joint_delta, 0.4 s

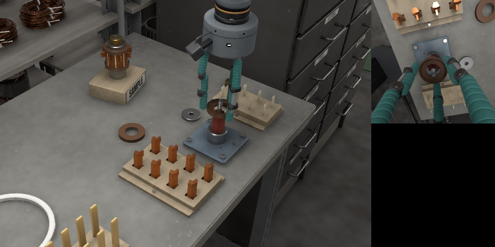R joints -33 30 31 103 -14 53 55, 562 107 106, 0 0 -100, 91 41 0, 58. Torso joints 735. Camera 247 849 689, 37 -69 -62, -86 -50 4

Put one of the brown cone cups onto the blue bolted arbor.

R495499526494498481517491
